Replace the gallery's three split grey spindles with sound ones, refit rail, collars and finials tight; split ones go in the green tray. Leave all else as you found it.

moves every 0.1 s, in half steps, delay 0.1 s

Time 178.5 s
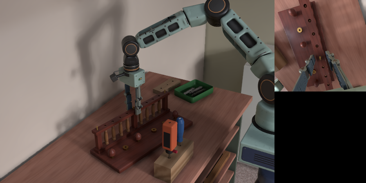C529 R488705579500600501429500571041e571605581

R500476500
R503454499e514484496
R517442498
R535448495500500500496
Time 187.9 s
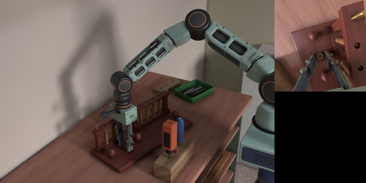C529 R480728546500600500429500571037e552614571

hold
hold
hold
hold
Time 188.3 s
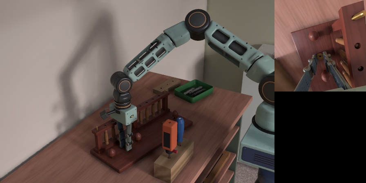C529 R480728546500600500429500571022e552614571

hold
hold
R500480500
R500456500
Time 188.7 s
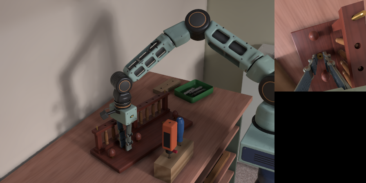C529 R480728546500600500429500571022e552614571

R500436500
R497428501e519468495
R485424498e511476493
R471426497e499484486
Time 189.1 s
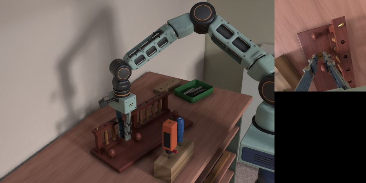C529 R479713546500600500429500571022e556608570

R448436498e477500475
R429444495e459518467
R417456496e447532460
R415462495e444538453
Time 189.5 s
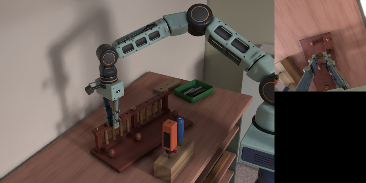C529 R466699545501600499429501571022e551608565

R433472496
R453482498
R474490501
hold
